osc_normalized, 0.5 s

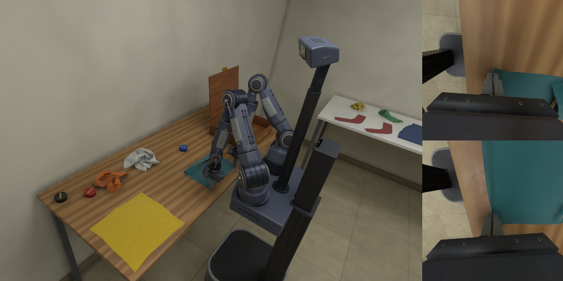R 300 -130 14, 0 0 -100, 100 -1 0, 2. L 305 125 14, 0 0 -100, 100 -1 0, 2. Base. Camera -204 1045 1006, 43 -72 -55, -82 -57 11

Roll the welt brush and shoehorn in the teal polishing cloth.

[0.134, -0.002, 0.277, 0.013, 0.003, -0.003, 0.95, 0.115, -0.007, 0.282, -0.002, 0.016, 0.013, 0.95, 0.000, 0.000, 0.000]
